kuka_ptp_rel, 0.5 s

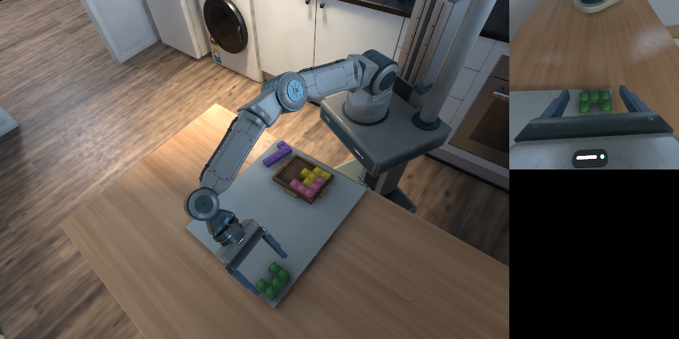R joints -7 68 39 45 15 76 84, 635 403 84, -36 69 -63, 89 46 0, 95. Torso joints 508. Base. Camera 681 628 783, -16 -58 -80, -91 40 -12

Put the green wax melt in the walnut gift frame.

PTP_REL {A1 0.22, A2 0.81, A3 -0.36, A4 4.40, A5 0.19, A6 -5.18, A7 -2.06}
SET_base({forward -0.1, left 0.0, turn_left -0.04})
